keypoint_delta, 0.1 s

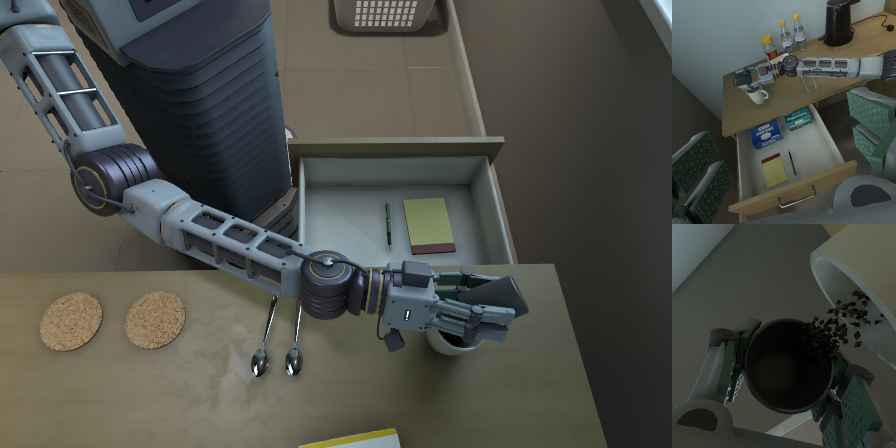R 228 558 165, 99 -1 -13, 12 55 83, 56. L 75 277 703, -6 52 -85, -100 2 8, 112. Camera 908, 2 89 46, 100 -3 0

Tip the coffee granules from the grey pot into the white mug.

R497506499497487502502477496 L500500500499500500499500500
